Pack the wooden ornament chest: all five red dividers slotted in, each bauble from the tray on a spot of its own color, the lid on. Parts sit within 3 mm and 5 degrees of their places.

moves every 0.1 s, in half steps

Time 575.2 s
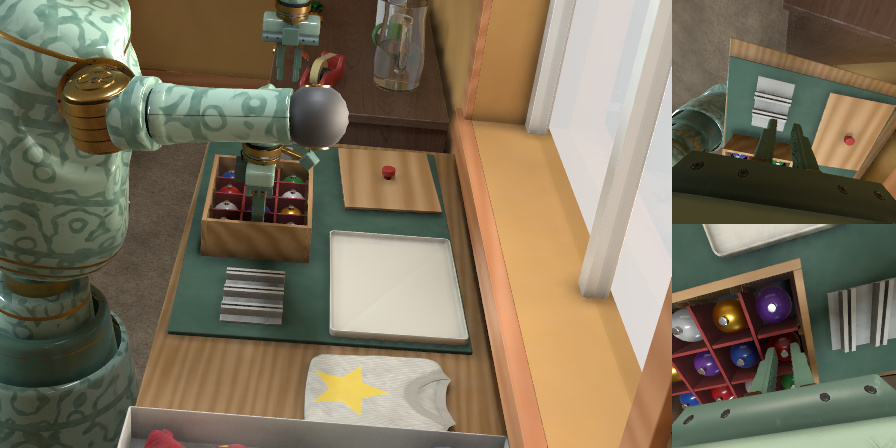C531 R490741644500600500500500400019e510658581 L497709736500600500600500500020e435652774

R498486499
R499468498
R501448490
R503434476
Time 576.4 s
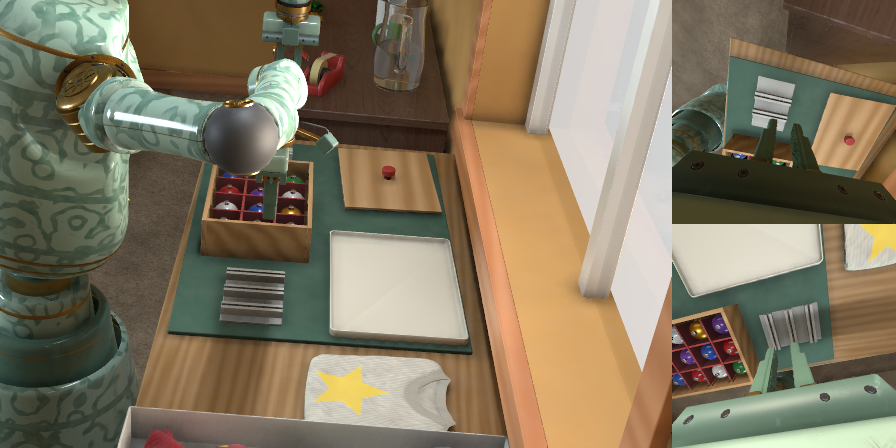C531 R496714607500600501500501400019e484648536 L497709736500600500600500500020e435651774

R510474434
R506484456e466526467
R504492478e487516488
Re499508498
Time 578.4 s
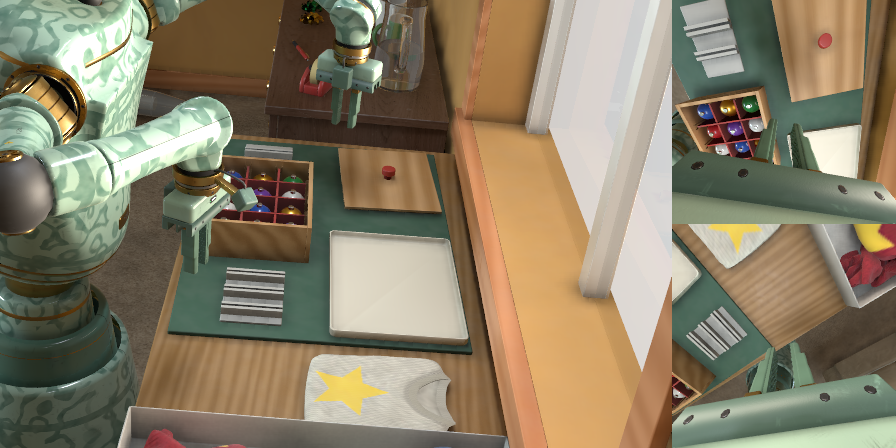C531 R471710559500600500461500408019e425653504 L525709688500600500592500461020e483651747

hold
hold
hold
L506504508500496500530
L514510516500492500500
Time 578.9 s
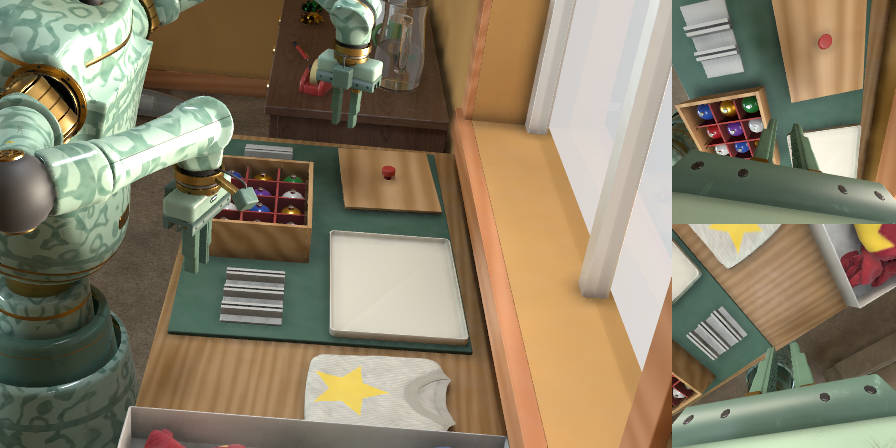C531 R471710559500600500461500408019e425653504 L526709689500600500593500463029e483652748

L529520531500486500500
L541530545500482500500
L553540557500476500500
L559544563500472500500
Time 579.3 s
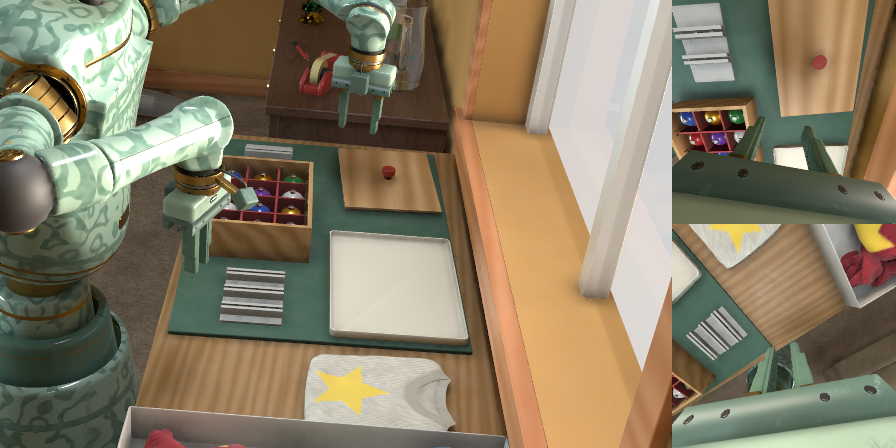C531 R471710560500600500461500408019e425653504 L533714695500600500596500473050e483655748

L560546565500472500500
L559544565502472499500
L555546562502474499500
L548544551501476498500
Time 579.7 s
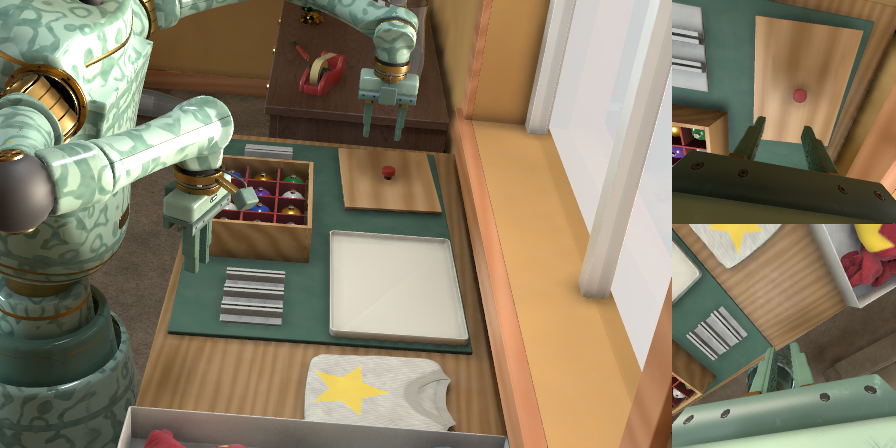C531 R471710560500600500461500408019e425653504 L547725710499600500600501495050e485661746

L535538537501484498500
L521528523501490498500
L509514511
hold
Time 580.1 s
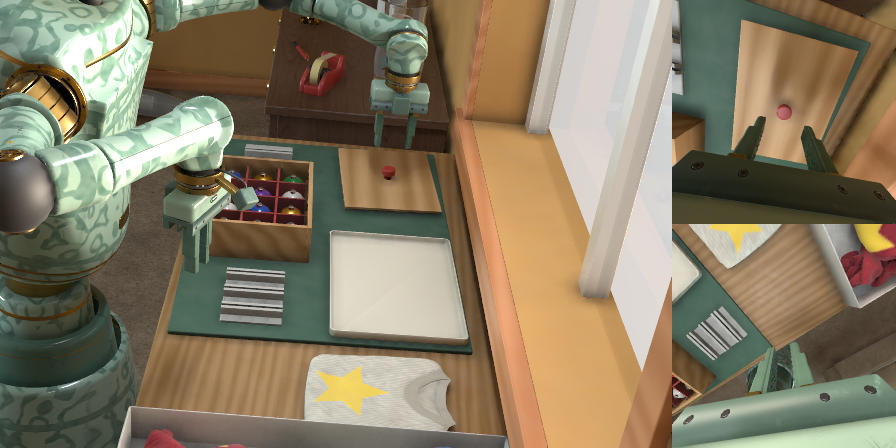C531 R472710560500600500461500408019e425653504 L553732716500600500600500504050e487665744

hold
hold
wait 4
L498504499
L497512497
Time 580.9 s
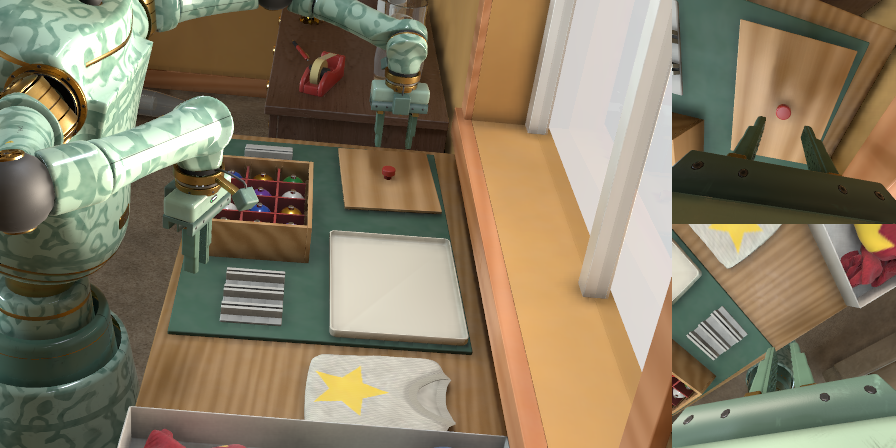C531 R471710560500600500461500408019e425653504 L553732716500600500600500504050e487665744

L496524499
L498534499
L500544500
L498552499
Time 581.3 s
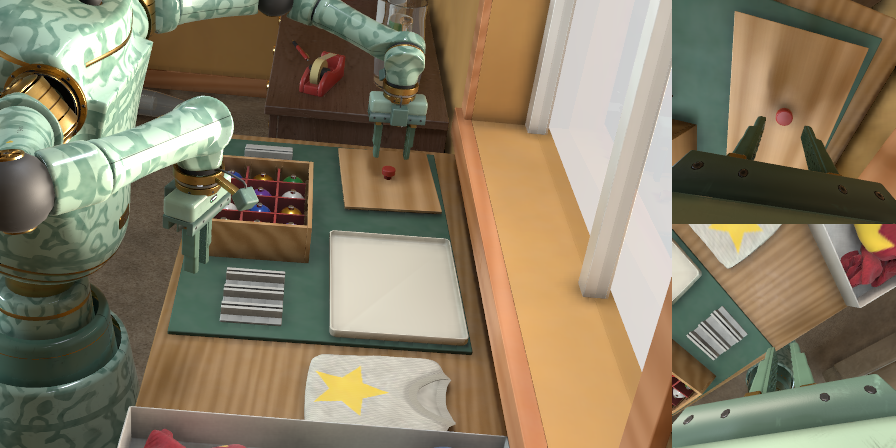C531 R471710560500600500461500408019e425653504 L553737715500600500600500504050e488669744

L498548501
L499540502
L500526500
L498516499
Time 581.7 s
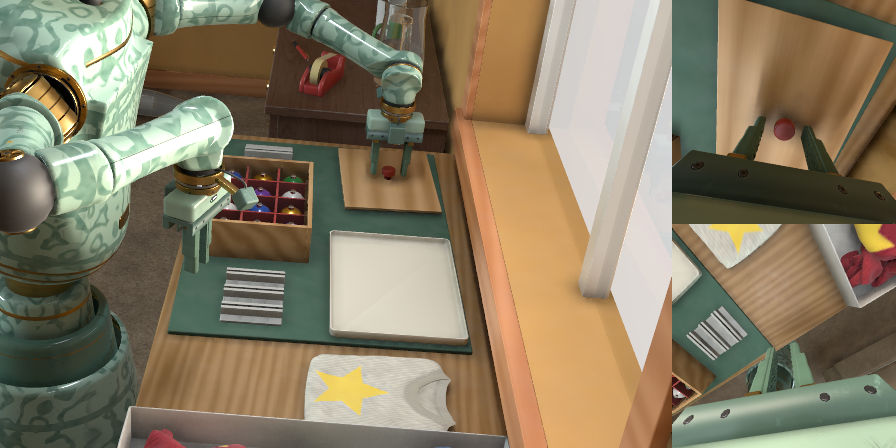C531 R471710560500600500461500408019e425653504 L553748715500600500600500504050e488673742

hold
hold
L500498500
L500498500500500500460
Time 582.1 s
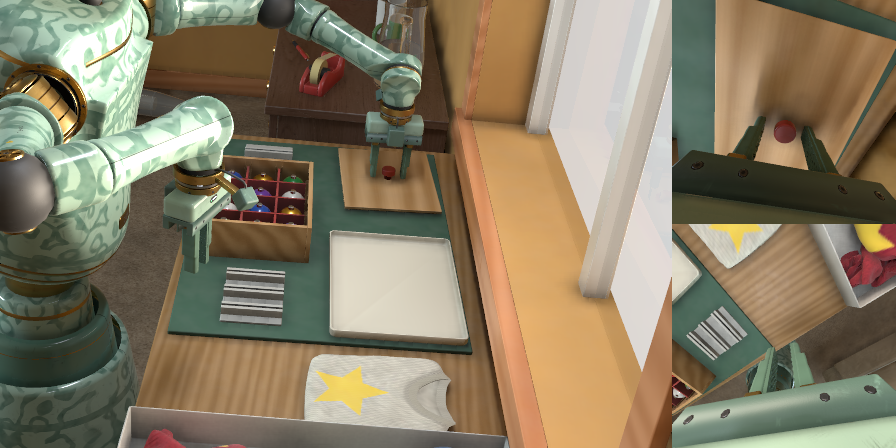C531 R471710560500600500461500408019e425653504 L553749715500600500600500504050e488674743

L500498500500500500460
L500498500500500500464
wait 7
L498498499
hold
hold
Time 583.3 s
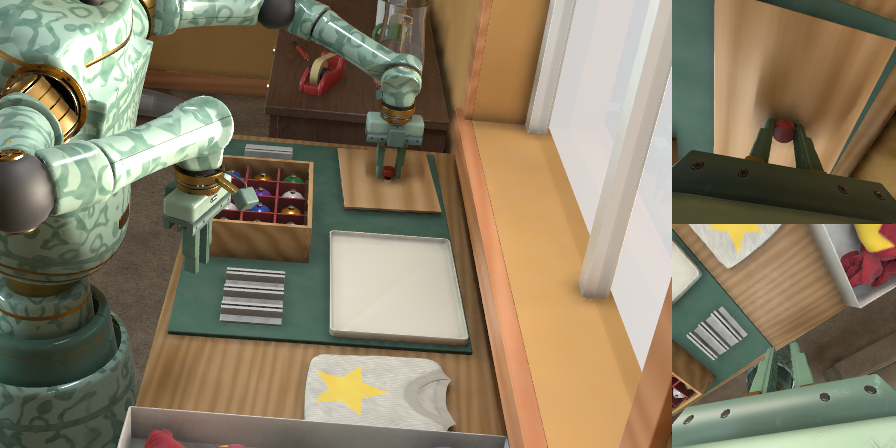C531 R472710560500600500461500408019e425653504 L553749715500600500600500504027e488674742

L498486499
L498470499
L500444500
L500424500
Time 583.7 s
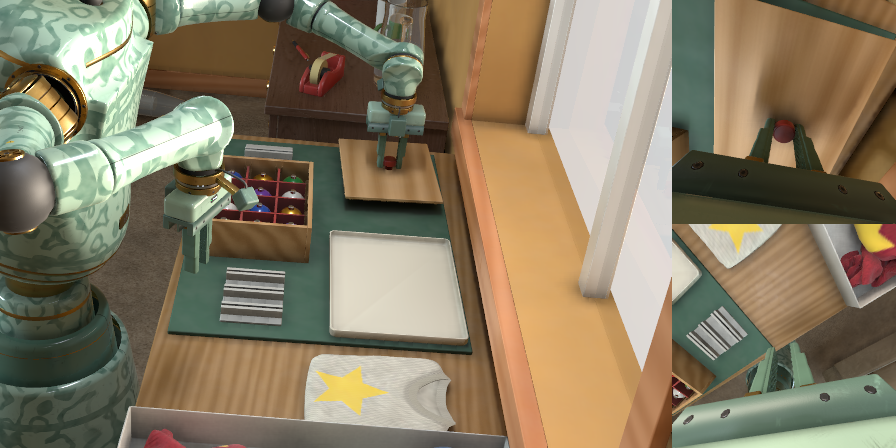C531 R472710560500600500461500408019e425653504 L553741715500600500600500504027e488671743

L500412500
L495416495
L482436484
L465458471
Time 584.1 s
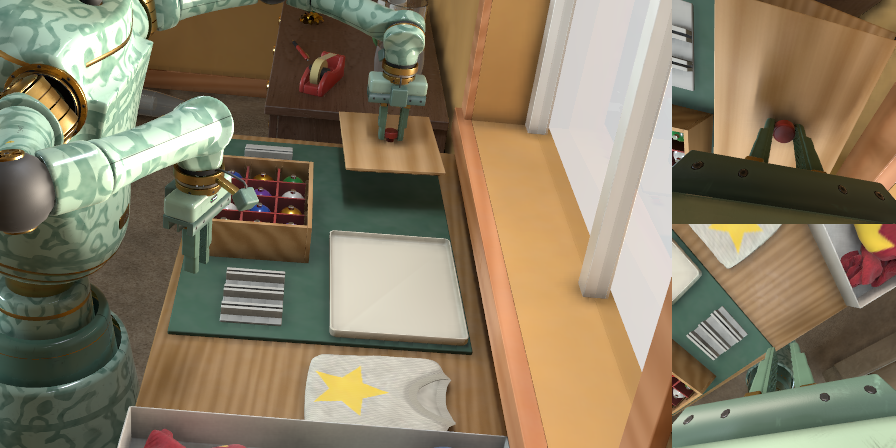C531 R472710560500600500461500408019e425653504 L550726713500600500600500504027e486662746

L446478456500502500500
L433492443
L424496437499504502500
L422498436498504501500
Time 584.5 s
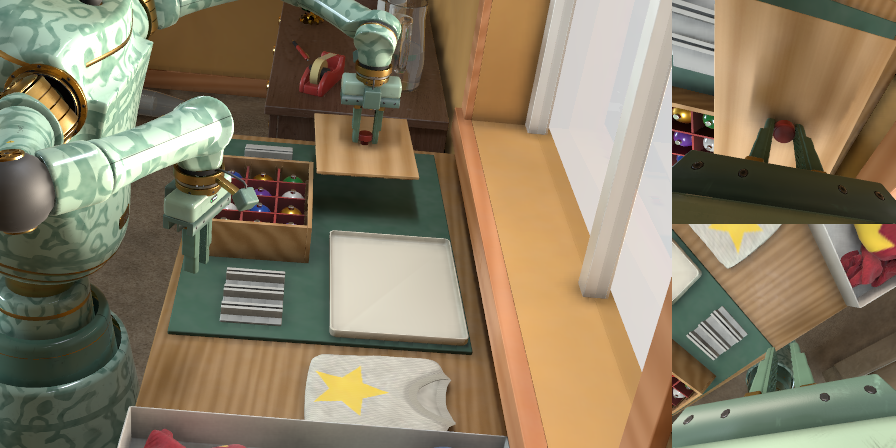C531 R472710560500600500461500408019e425653504 L536724702500600500600500502027e482660750

L428502440498504501500
L432508445
L451510459499502502500
L470510475
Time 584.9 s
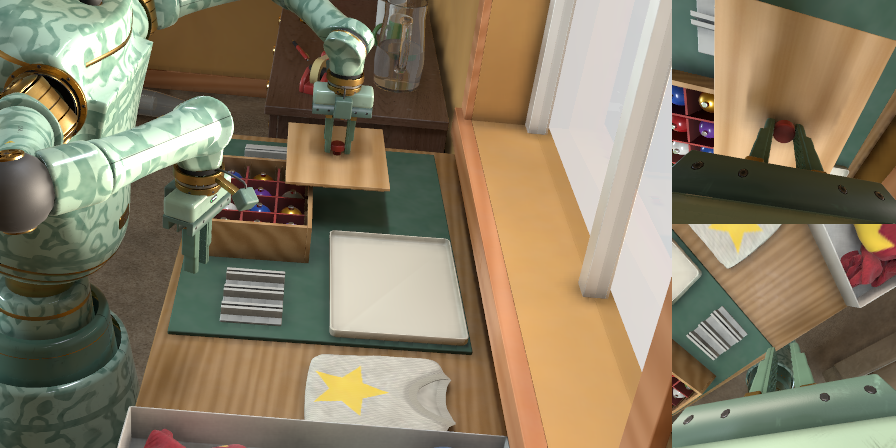C531 R471710560500600500461500408019e425653504 L524726693500600500600500501027e482661751

L485506487
hold
hold
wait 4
L491496493
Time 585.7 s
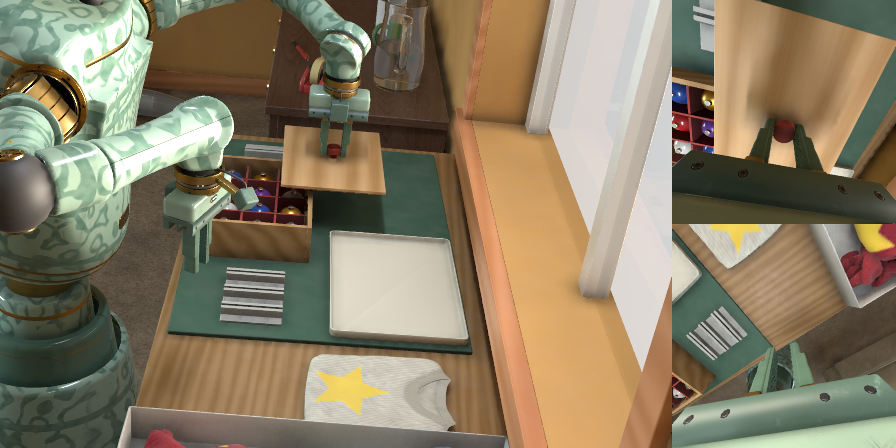C531 R472710560500600500461500408019e425653504 L522727691500600500600500500027e482662751

L483498487
L468498474
L454498464
L442498454
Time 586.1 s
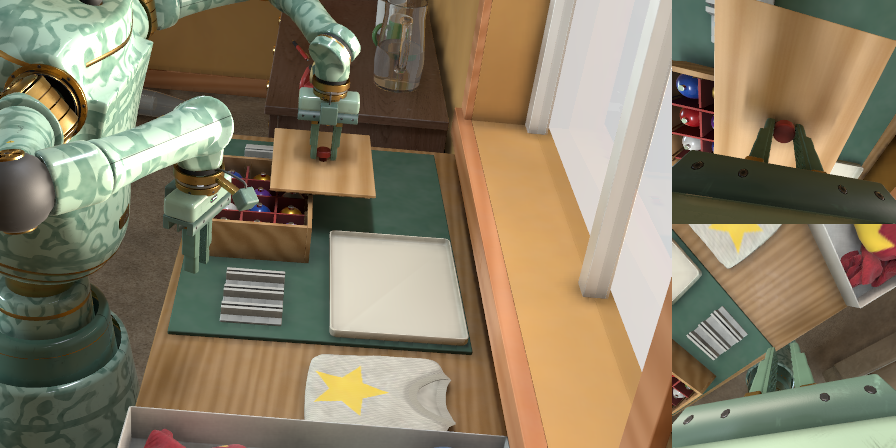C531 R472710560500600500461500408019e425653504 L516727687500600500600500501027e482662750

L437498451500502500500
L436498448
L438498449
L438500449
